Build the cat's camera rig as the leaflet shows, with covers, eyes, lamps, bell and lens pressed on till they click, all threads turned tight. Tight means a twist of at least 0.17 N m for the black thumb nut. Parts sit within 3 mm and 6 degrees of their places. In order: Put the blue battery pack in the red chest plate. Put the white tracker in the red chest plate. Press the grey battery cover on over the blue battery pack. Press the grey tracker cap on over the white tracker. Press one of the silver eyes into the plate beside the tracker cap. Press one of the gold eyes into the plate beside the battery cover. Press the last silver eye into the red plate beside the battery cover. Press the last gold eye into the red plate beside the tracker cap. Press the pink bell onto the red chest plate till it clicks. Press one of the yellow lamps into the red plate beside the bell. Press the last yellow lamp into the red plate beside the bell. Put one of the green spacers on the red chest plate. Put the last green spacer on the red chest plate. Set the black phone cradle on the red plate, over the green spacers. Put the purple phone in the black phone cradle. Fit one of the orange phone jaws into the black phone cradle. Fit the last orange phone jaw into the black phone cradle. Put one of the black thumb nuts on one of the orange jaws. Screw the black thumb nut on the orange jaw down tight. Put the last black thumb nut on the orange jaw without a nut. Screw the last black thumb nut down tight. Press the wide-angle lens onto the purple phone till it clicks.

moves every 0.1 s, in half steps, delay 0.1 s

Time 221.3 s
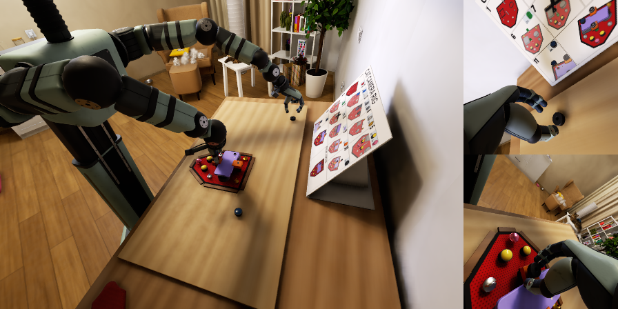C541 R472628395500600499471501596030t513518605i520561606m505561605r492534554e434532348 L555629465500600499400500497034t512484605i520437605m506438606r492466555e470544480

R494498498499454502500
R496498499500482500500
hold
hold
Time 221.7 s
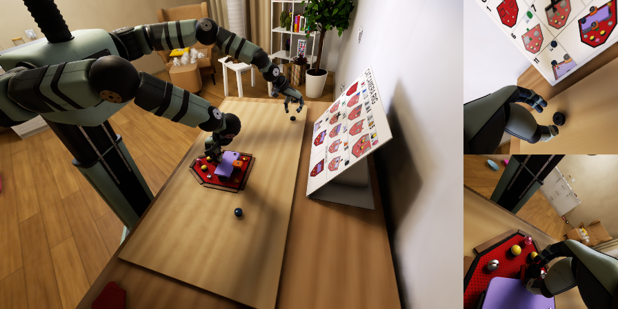C541 R472628395500600499437501578030t513518605i520560606m505561605r492534555e436536358 L555628465500600499400500497034t512484605i520437605m506438606r492466555e470544480

Rt500501500i500499500m500499500 L498514499
R496500499500506500500t500504500i500495500m500496500 L503530499
R497500497500526500500t500508500i500492500m500492500 L501536498
R497498497500552500500t500510500i500494500m500490500 L499532497t500497500i500502500m500503500
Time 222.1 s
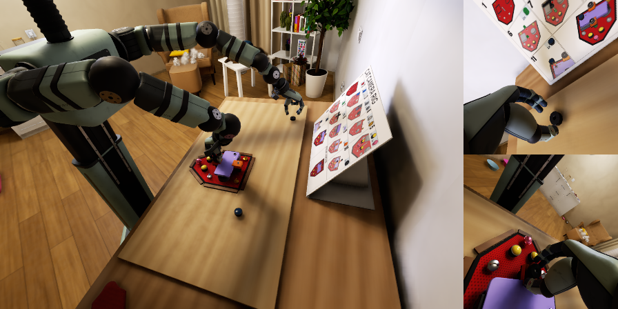C541 R472629395500600499439501579027t513519605i520559606m505560605r492534555e436536358 L555632465500600499400500497034t512484605i520437605m506438606r492466555e470548478

R496496499501580498500t500505500i500494500m500495500e484486427 L496522499t500493500i500505500m500506500
R496496499501602498500t501506498i499496499m500497498 L496512500i500505500m500506500
R497498497500610500500t503521492i498490496m499490495r500500498 Li500505500
R499498497500612500500t505532484i497484493m499483491 L494500498t501495499m500503499
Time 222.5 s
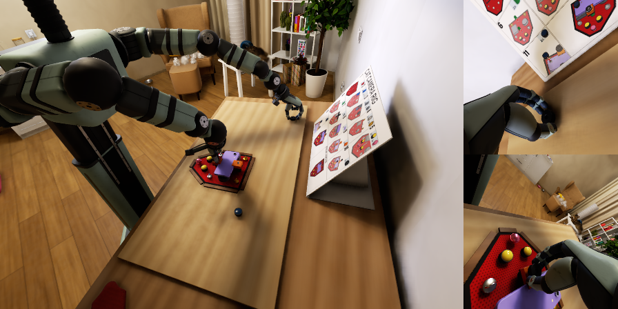C541 R471629395500600499491501600018t511524605i520553606m506556606r492534555e433532343 L556638465500600499400500497025t512479605i520441605m506443606r492466555e470553476

R498496499501612498500t506534482i497483492m499481490r500500498 Lt501489497i499505499m500506498r500500498
R498496499501612498500t507534482i497482493m498480490r500500498e491504479 Lt501488497
R498496499500606500500m497479490r500500498 Lt500492498m500505498r500500498
R499498497500600500500t511533483r500500498 Lt500495499i500502500m499504499r500500498
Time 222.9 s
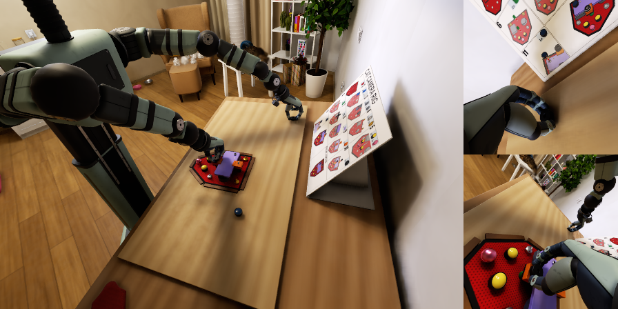C541 R471629395499600500569501572015t508527604i519551605m507556605r492534553e429530334 L556638465500600499400500497018t513475604i520445605m506444606r492466554e470554476

R501498498501588498500m505481491r500500498 Lt499497499i500501500m499503499r500500498
R499498497501572498500i498481491r500500498e522514552 Lt499498499r500500498
R497496497500546500500 Li500500499
Ri496481492r500500498 Lt500498500
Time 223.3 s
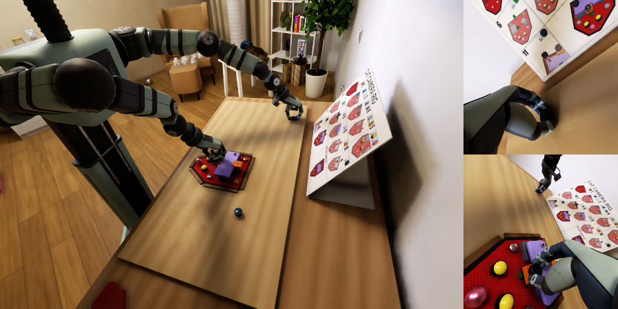C541 R471629395500600501599500515015t510526604i521552605m508555606r492534550e433532343 L556638465500600499400500497019t513476604i520445605m505444605r492466552e470554475

Lr500500501
R497496497500502500500 Lt500494499i500501500m500503499
Rt511533483i495483493r500501499 Lt500493498i500502500m500504499r500499499
R498498499 Lt500494498
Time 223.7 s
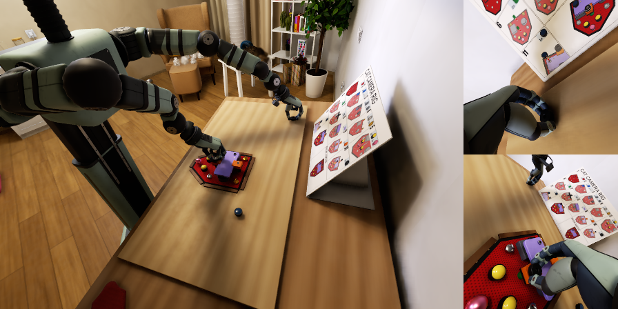C541 R471628395500600501600500507014t509526604i522551605m508555606r492534548e433532345 L556638465500600499400500497019t513476605i520445605m505444605r492466552e470553475

Rt512532484m496480490 Lt499496499i500501500m501503499
Lt499497499
Rt512532484r499501499 Lm500504499
R496498499500518500500
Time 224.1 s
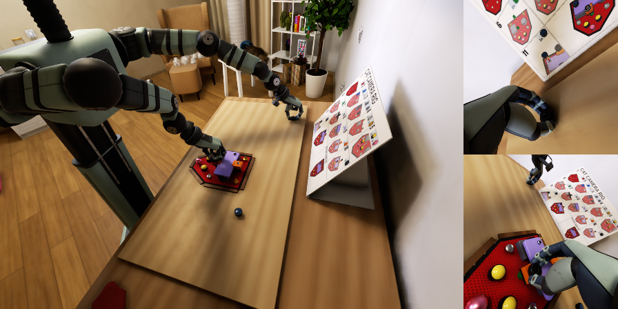C541 R471629395500600501600500507014t510526604i523551605m508555606r492535548e433532345 L556638465500600499400500497019t512476604i520445605m506444606r492465550e470554475

R496498499500542500500t513532484
R496498499500556500500
R496498499500558500500t514531484
R497498497500542500500
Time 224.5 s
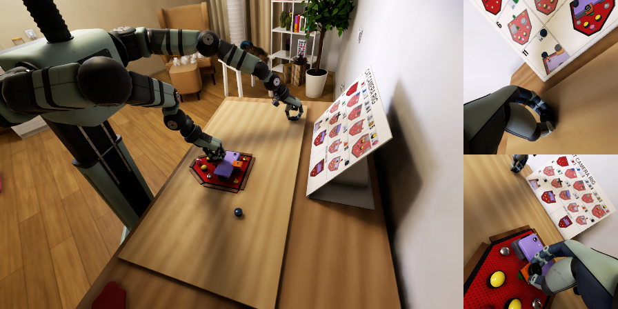C541 R471629395500600501598501482014t509526604i523551605m509555606r491536547e436534353 L556638465500600499400500497019t512476604i520445605m505445606r492465550e470554475

Rt516531484m495479489
Rt517531484
R497496497m495480490
Rt517531484m494479489
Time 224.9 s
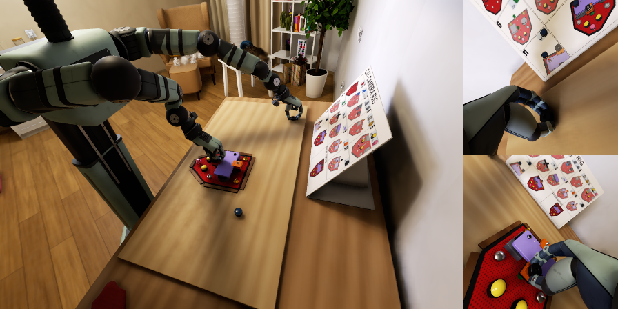C541 R471629395500600501594500465014t509526604i523551605m510555605r491536547e436536359 L556638465500600499400500497019t512476604i520445605m505445606r492465550e470553475

R497496501500502500500
R497496501500512500500t515533483i494480492 Lt500495499
R497498501500522500500t513534481i495479491m500486493 Li499501500
R497498503500528500500t512535481i496477490m502492497e503500542
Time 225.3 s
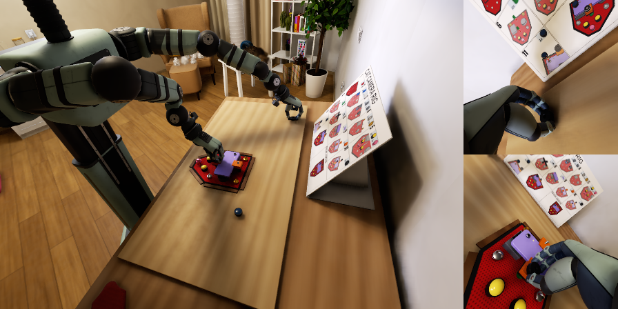C541 R471629395500600501592501461013t514526604i520554606m503548603r491536547e437536360 L556638465500600499400500497019t512476604i520445605m505445606r492465550e470554475

R499498504500532500500t511534481i496476489m502496498e501492548
R500498506500522500500t510532483m501500500 Lt500496500m500503499
R502500507502510501500t510529485i490478490
R502500505t510527486i492478490
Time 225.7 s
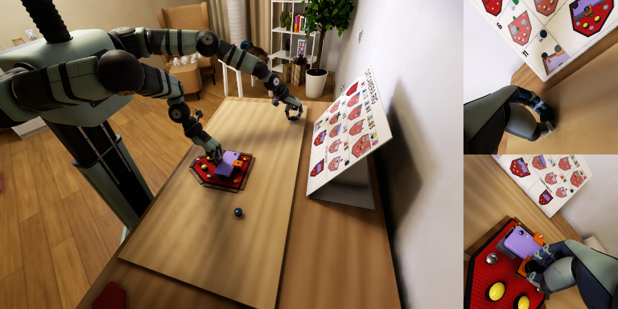C541 R471628394500600500583500445010t516527604i524555606m505545601r491536547e437536367 L555638465500600499400500497019t512476604i519445605m505445606r492465550e470554475

Rt510527487i491478491m500500501 L498498499t500497499i501500500m500502499r500501501
Li500499500
Rt510531484i501477491m500498500 Lt500498499r500501502
Rt509530485m500498499
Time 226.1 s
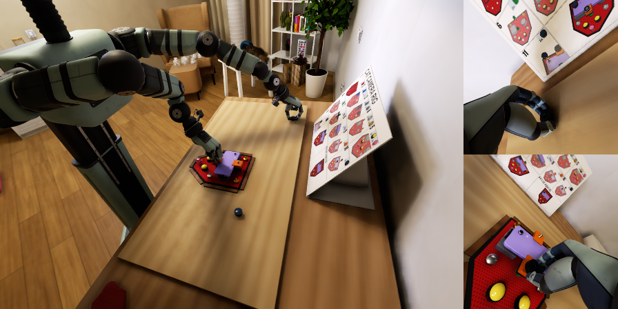C541 R471628394499600501583501444010t515527604i514555605m504545602r491536547e437536367 L555638465500600499400500497020t512476605i520445605m505444606r492466551e470554475

R500500504t504514495i500490497m500499499 Lr500500502
R500502506t498500500i492500500m500501500 Lt500495499i500501500m500503499r500500501
Ri491501500m500502501 Lt501493499i500502500m500504499r500500499
Rt500499500m500503501 Lr500500498
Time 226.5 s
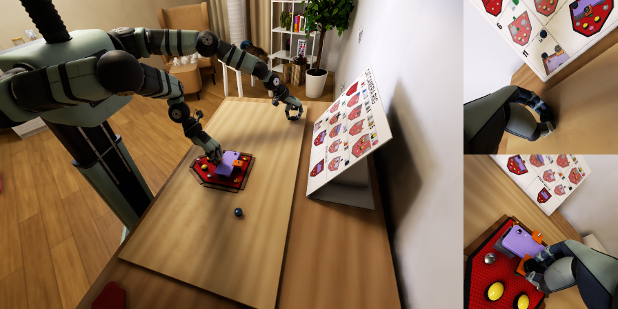C541 R471628394500600501582501443011t516526604i518556606m504544601r491536547e437536367 L555638465500600499400500497020t512477604i519444605m505444605r492466553e470554475

Ri499500499 Lt500494499r500500498
Rt501499499i499501499m500504500 Lt499496499m500503499r500499498
Rt501494499i499505499m500510501r500499501 Lt499497499i500501499
Rt500489500i501510500m501517503r500499504 Lt499498499m500502499
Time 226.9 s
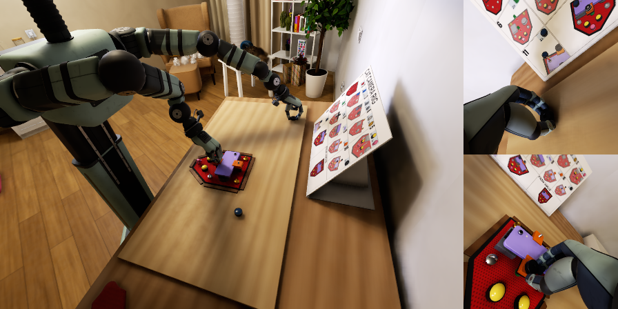C541 R471629394500600501582501443015t515524604i514557605m504546602r491536547e437536367 L556638465500600499400500497019t513476605i520445605m505444606r492466551e470554476

Rt499491500i503507500m501520503r501498506 Li500499500r500500501
Rt498495501i503503500m501511502r501499506 Lr500501502
R495492496500498500500t498499501i504499500m501503501r500499504e499486504 L493492495t500495499i500501500m500503499
R497474490500496500500i503498500r500500503e496466500 L488480491t500494499i500502500m500505499r499500500
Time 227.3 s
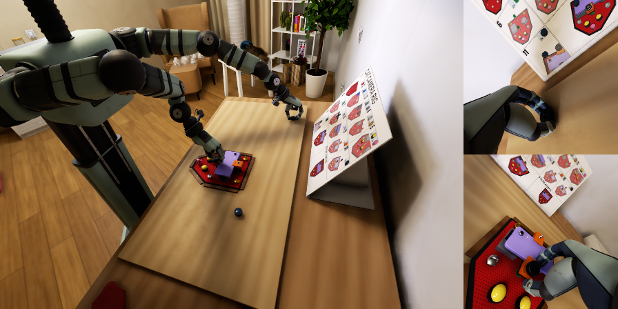C541 R471629394500600501582501443038t514515604i517566605m505565605r492534552e437536367 L556638465500600499400500497020t512476604i520444605m505444605r492465551e470554476

R504462474498488499500i502498500m500498500e492452477 L479470481503498499500r500499498
R518472434500468500500m500499500e485454419 L460466460501496498500
R527488399500450500500 L441468436500494500500t500496500m500503499
R532500381500444500500 L428470416502494501500
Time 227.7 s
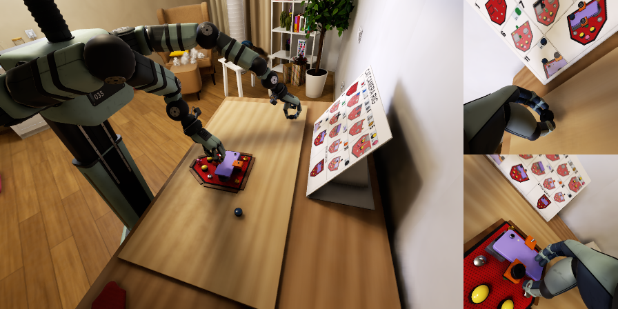C541 R473623388499600500589501454036t513515605i520564605m505563605r492534555e435526359 L551633461501600499400501495019t512476604i520445605m505445606r491465550e470545478

R534504380500442500500 L421470406500494500500t500497499i500500499r500500501e501464486
R534506380503440499500 L415474404500494500500m500502499e501474475
R536506383501440498500 L411476405500494500500t500498499i500499500r500501502
R533506390501444498500 L410478402500494500500r500501502
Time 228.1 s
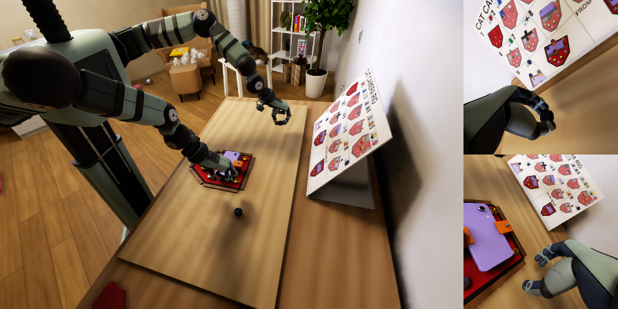C541 R481624362499600500600501496036t513515605i520564605m505563605r492534555e424523329 L535627440501600500400501491019t512476605i520445605m505444606r492465550e470536476

R527506403501450498500 L412480401500492500500t500496499i500501500m500503499
R520506426501462498500 L412482401500492500500t500495499m500504499
R513506451501476498500 L412484401500494500500r500500499
R504502478 L412486401500494500500r500499498e485508402
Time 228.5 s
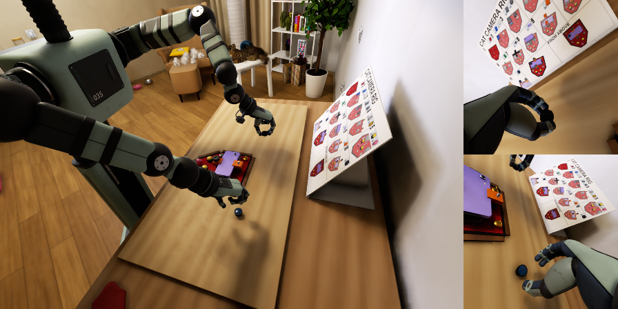C541 R487626341500600500595500532036t513515605i520564605m505563605r492534555e417527317 L516623418502600500401502486019t512476604i520444605m505444606r492466552e470532462

R500498496500498500500 L412490403500492500500e474504393
L419494410500492500500e459490385
L431498423t500496499m500503499e452486393
L452510449502496501500t500497499e458494421
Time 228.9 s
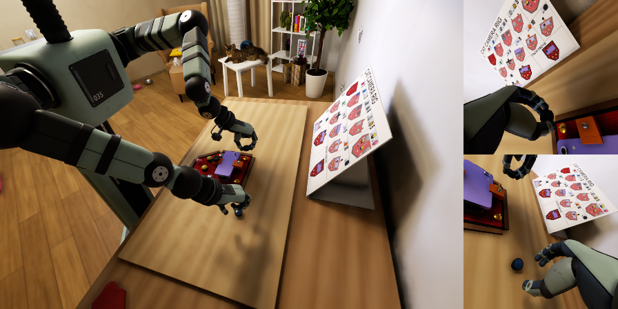C541 R488626338500600500593500537036t513515605i520564605m505563605r492534555e416528316 L498621397502600500402502481019t513476604i520444605m505444606r492465550e465531439

L472516472r500501501
L489512489
L497504501t500495499m500504498
Lt500494499i499502500r500499499
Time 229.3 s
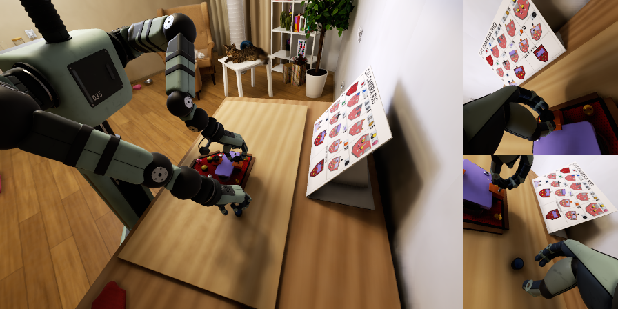C541 R488626338500600501593500537036t513515605i520564605m505563605r492534555e416528317 L491624388501600501402502479019t513476604i520445605m506444606r492466551e459531427

Lt500493499r500499498
Lm500505499
Lr500499498
R500498504 L500500504t500495499m500504499r500500499
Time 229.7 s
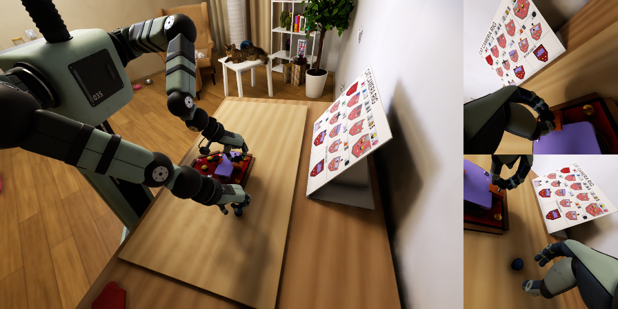C541 R488626338500600500593500537036t513515605i520564605m505563605r492534555e416528316 L491624388501600501402502479019t513476605i519445605m506445605r492465550e459531427

Lt499497499i500501500m500503499
L500500504i501500500r500501502
R499498504 L499498504t500498499m500502499
Li500499500r500501503
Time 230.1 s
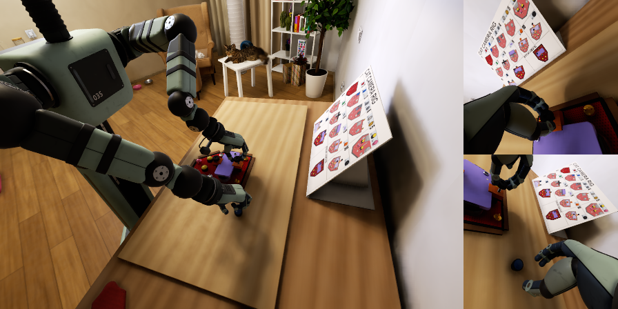C541 R489626338500600500593500536036t513515605i520564605m505563605r492534555e416528317 L491624389501600501402502479019t512477605i520445605m506445606r492465549e459531427

Lt500498500
L501500503499500497500r500500502
L503500503t500496500i500501500m499503499
L502502505499500497500t500495499
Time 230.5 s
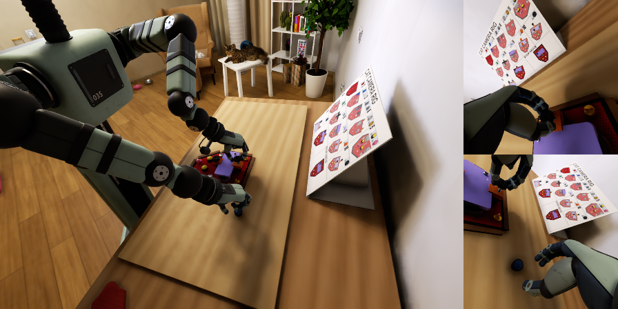C541 R488626338500600500593500536036t513515605i520564605m505563605r492534555e417528317 L492624389502600501402502479020t512477605i520444605m506444606r492466552e459531428

L500502504t500496499
L499504504t500498499m500502499
L499506504i500499500
L499506504
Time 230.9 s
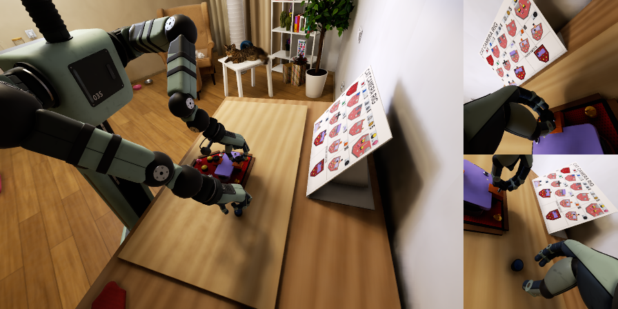C541 R489626338500600500593500536036t513515605i520564605m505563605r492534555e417528317 L492625389503600500402503479020t512476605i520445605m505444606r492465553e459532427

Rt500501500i500499500 L499506502t500498500
R502502512 L499504502t500496499i500501499m500503499
R508506524500502500500 L499504502t500494499i500502499m500504499r500500499
R508510529 L499502504499516502500t501488497i499505499m500507498
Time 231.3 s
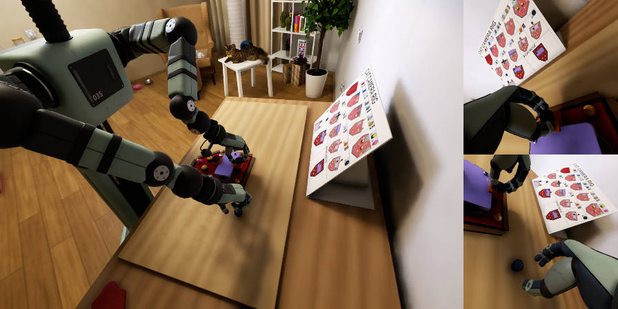C541 R489626339500600501593500536035t513515605i520563605m505563605r492534555e417528317 L492626389503600501402503479020t512477605i520444605m505444605r492465553e459533427

R507514526500502500500 L499500504498542506500t502480493i499508498m500510496r500500498
R506512517 L499500504498572506500t502475490i499511497m499513494r500500498
R503504510 L499500504499594504500t501476491i499510497m499512495r500500498
L499500504499604502500t500479492i499508497r500500498
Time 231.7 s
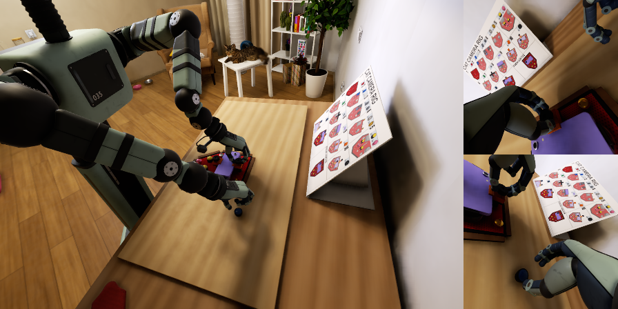C541 R491629344499600501594500535035t513516605i520563605m505563605r492534555e420531320 L492627389500600499400500510016t514475604i520446604m505446605r492465551e463529435

L499498504500606500500t500480493i499507498m500510496r500499498
L499498504500608500500t499484495i499505499m501508497r500499498e519500572
R497498501 L499498504499612502500t498485495
L499498502499616502500t498487496i499505499m500507498r500499499
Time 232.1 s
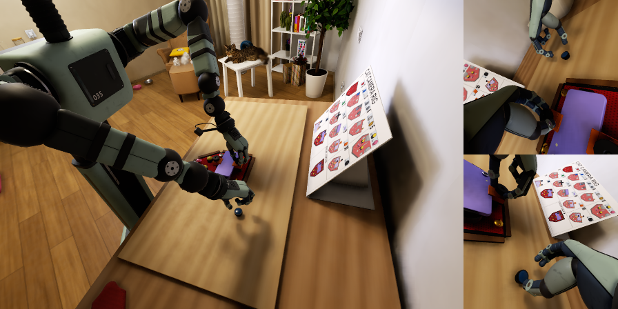C541 R491629344500600501594500535035t513516605i520563605m505563605r492534555e420531320 L492627389500600500437499578016t514475604i520446605m505446605r492465548e467524452

L497500501500616500500t498489497i499504499m500506498
L497498501498616499500t498490497i499503499
L497500501499618502500t498491497
L499500502500616500500m500505498
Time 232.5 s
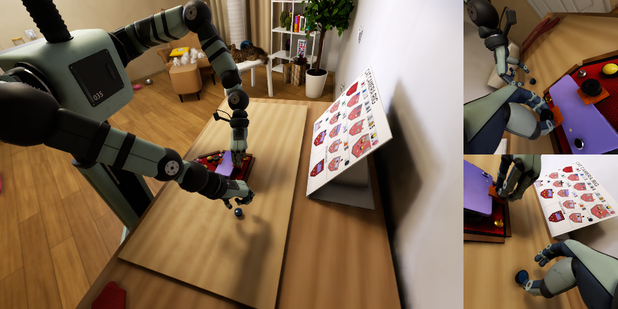C541 R491629344500600501594500535035t513516605i520563605m505563605r492534555e420531320 L492627389500600500518500598017t513475604i520446605m505445605r492464547e468529453

L497500501500612500500
L497500503502606501500t499487496i500505498m500507497e482596437
L497498503502588501500t499484495i499506498m500509497
L496498500500562500500t500482494i499507498m499510496
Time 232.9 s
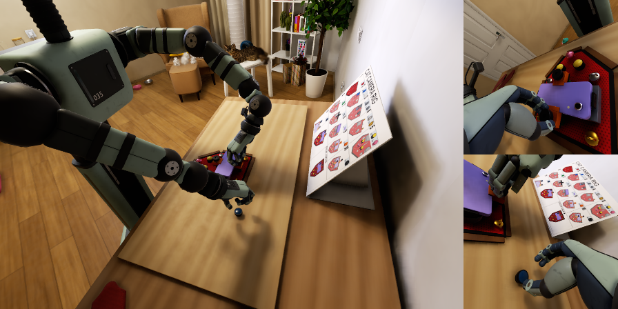C541 R491629344500600501594500535035t513516605i520563605m505563605r492534555e420531320 L492627389501600500586499551017t513475604i520446605m506445605r492464547e467545440

L496498500500532500500t500481493i499508498m499511496
hold
L495498502t499482494
Lt499483494i499507498m500510496
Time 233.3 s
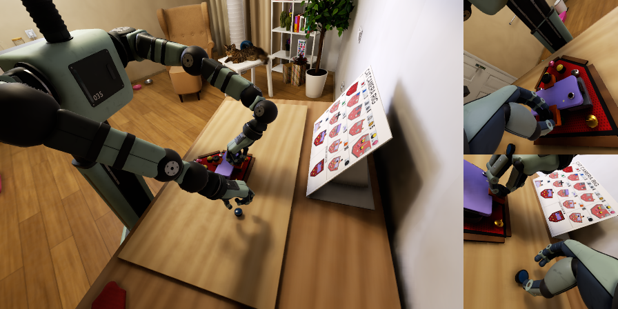C541 R491629344500600501594500535035t513516605i520563605m505563605r492534555e420531320 L493627389500600500597500524016t513475604i520446605m505445605r492464547e463555434

Lt498489497i499503499m500507498r500500499
Lt498490497m500506498
Lt498492498i499502499m500505498
L495498502501480498500t499496499i500501500m500503499
L497500501501454498500t500499500m500501500r500500501
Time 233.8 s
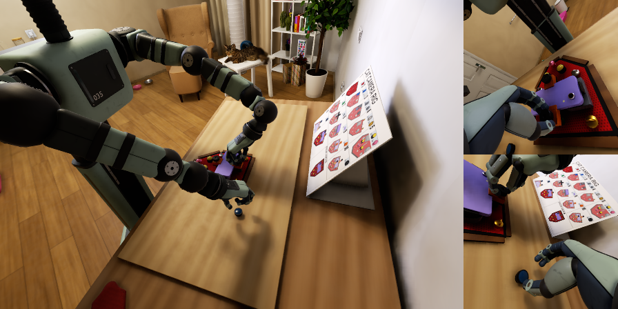C541 R491629344500600501594500535035t513516605i520563605m505563605r492534555e420531320 L492627389500600500596500526018t512476604i520446604m505445605r492464546e463555435

L499500502500426500500t501500500i501500500m500499500
L499498502498400499500i500499500
L499498502498388499500t500501500m500499500
L499498504498384499500t500502500i499498500m500498500
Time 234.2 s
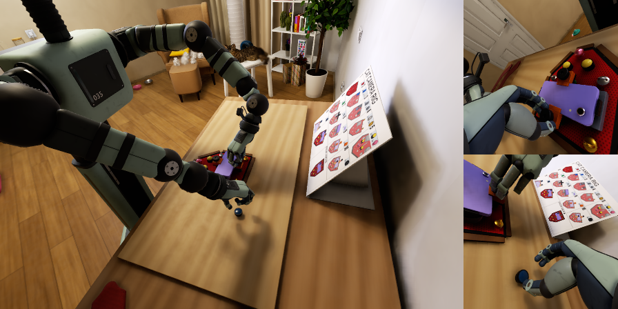C541 R491629344500600501594500535035t513516605i520563605m505563605r492534555e420531320 L492627389500600501563499578020t513477605i521445605m506443606r492464547e468540444

L499498502500384500500t500506500i500495500m500496500r500501501
L499498502500386500500t500505500i499494500r500501504
L497500501499386497500t500503500r500501504
L497498501499386497500i500499501r500501505
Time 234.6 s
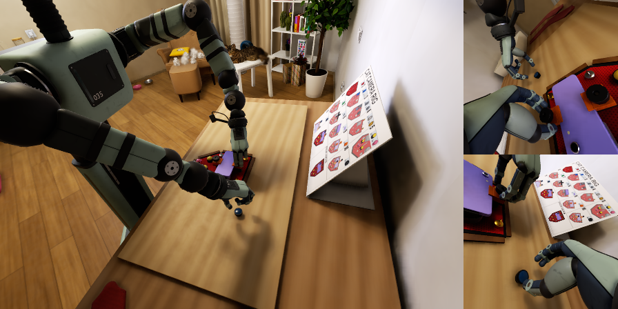C541 R491629344499600501594500535035t513516605i520563605m505563605r492534555e420531320 L492627390499600501480499598030t512482605i520439605m506439606r492465550e468527455

L497498501501390498500r500501504
L496500499500394500500i500501500r500501503e488506444
L497500497501394498500t500495500i500503500m500504500r500501502
L499500497501392498500i500506500m500506500
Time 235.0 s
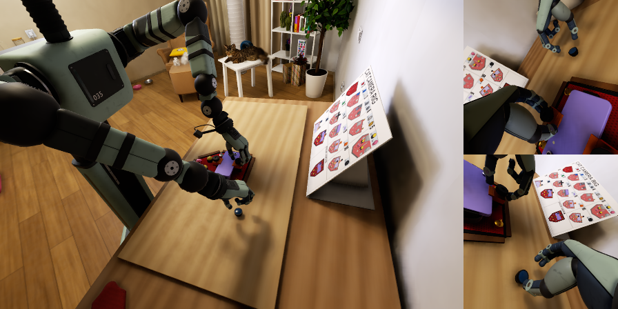C541 R491629344500600501594500535035t513516605i520563605m505563605r492534555e420531320 L492627390499600499414499552030t512482605i520439606m506439606r492466554e466524449

L499498497501400498500t500495500i500506500m500506500r500500501
L498498499501416498500t501492498i499505499m499504498r500499500
L497500501501454498500t502482494i499508497m499508496r500500498
L497500503500510500500
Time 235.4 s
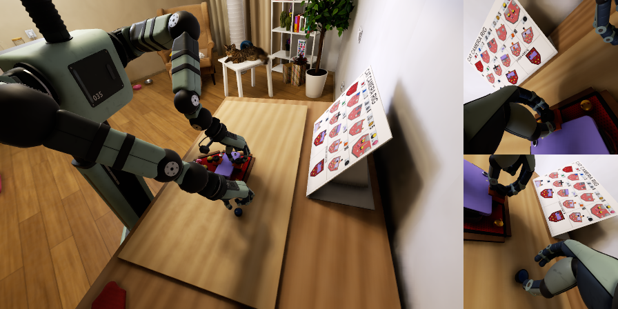C541 R491629344500600501594500535035t513516605i520563605m505563605r492534555e420531320 L492627389500600499401500487019t512476604i520445605m505444605r492466555e461531431

L499500504500556500500t502484495i499508498m500508497r500500498
L500500504500586500500t502483494i499509497m500509497r500500498
L499498504500600500500t501483494r500500498e528470586
L499498504500604500500t500484495m500508498r500500498
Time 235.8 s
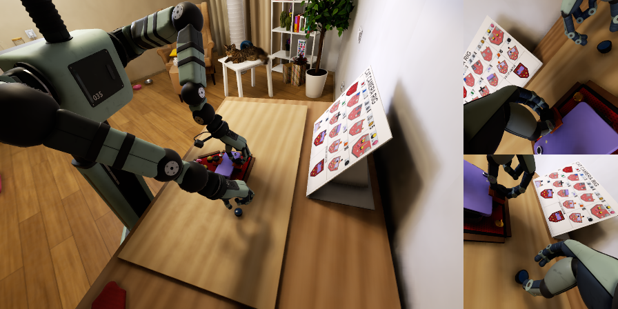C541 R491629344500600501594500535035t513516605i520563605m505563605r492534555e420531320 L492627389500600500406500533017t514475604i520445605m505445605r492466552e464527439

L499500502499606502500t499485495i498508498m500508497r500500498
L499498502499610502500e516508558
L499498502500614500500t499487496i499507498m500507497r500500498
L499500502498618499500t499488497m500506498r500500498
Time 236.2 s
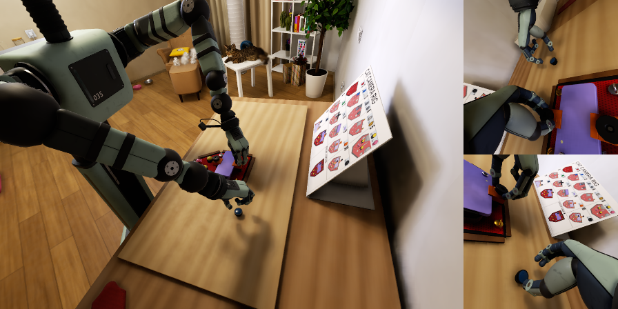C541 R491629344500600501594500535035t513516605i520563605m505563605r492534555e420531320 L492627389499600501458499591017t513475604i520445605m505445605r492466550e468524454

L500498500497618501500t499489497i499506498
L498498499499618502500t499490497m500505498r500499498
L497498501500618500500t499490497i499505499
L497498501500616500500t499491497
